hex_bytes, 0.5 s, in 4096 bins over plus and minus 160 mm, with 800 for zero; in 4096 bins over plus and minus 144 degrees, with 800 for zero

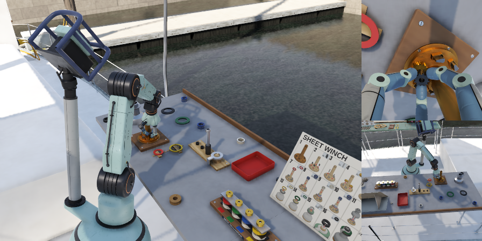R -204 876 1448, -12 97 22, -49 -25 84, 19, tips 0 -17 146, 15 8 146, -16 9 146. Base. Camera 941, -2 49 87, 100 5 0

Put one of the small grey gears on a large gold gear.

8007F482B800800800F88800800800800800800800800800800800800
